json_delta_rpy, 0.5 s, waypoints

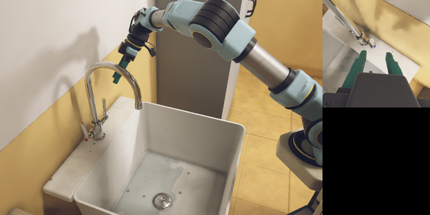R 589 -698 520, 55 1 -83, -23 -96 -16, 40. Camera 793 197 1099, -31 -71 -63, -91 41 0

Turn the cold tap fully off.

{"done": true}
